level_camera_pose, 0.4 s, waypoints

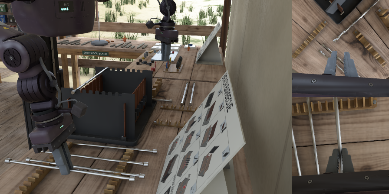R -184 395 577, 24 97 -5, -21 0 -98, 7. L 89 255 1194, -1 100 0, -48 -1 88, 14. Base. Camera 457, 1 34 94, 100 -2 0
R454599394524597495479500402007 L522564548499600500452499588014 B500500500

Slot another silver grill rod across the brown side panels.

R454578403523597499492501400000 L522564548499600500452500588014
